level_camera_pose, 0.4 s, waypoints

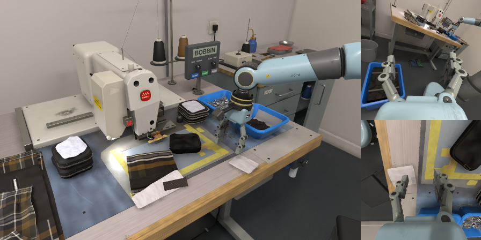R 157 459 641, -12 99 -3, -66 -6 75, 58. L -95 452 -357, -21 7 98, 89 -40 22, 104. Camera 510, 0 50 87, 100 -1 0
R539615410488599497434494575058 L476613161479507598589460522104

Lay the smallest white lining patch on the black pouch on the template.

R546616407500600499426500567058
